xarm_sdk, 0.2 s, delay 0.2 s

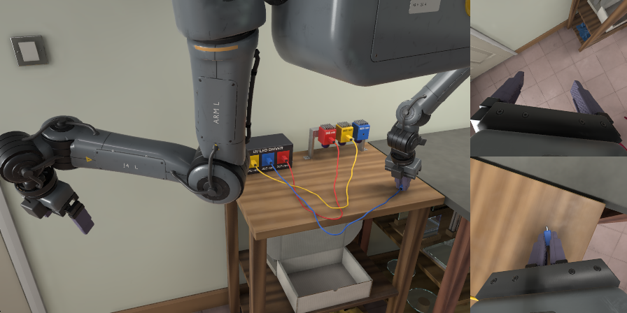R 291 -510 20, 12 -37 -92, -95 -31 0, 12. L 335 483 203, 37 -20 -91, -75 -64 -16, 94. Base. Camera -403 440 663, 80 -39 -45, -45 -89 -2
right.set_servo_cartesian([291.0, -510.4, 19.5, -180.0, -23.0, -71.9])
right.set_gripper_position(109)
left.set_servo_cartesian([334.6, 482.9, 202.7, -170.0, -22.9, -53.4])
left.set_gripper_position(850)
base.move(0.0, 0.0, 0.0)

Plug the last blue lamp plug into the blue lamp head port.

right.set_servo_cartesian([292.4, -507.2, 52.3, -180.3, -23.1, -68.4])
right.set_gripper_position(2)
left.set_servo_cartesian([334.6, 482.9, 202.8, -170.0, -22.9, -53.4])
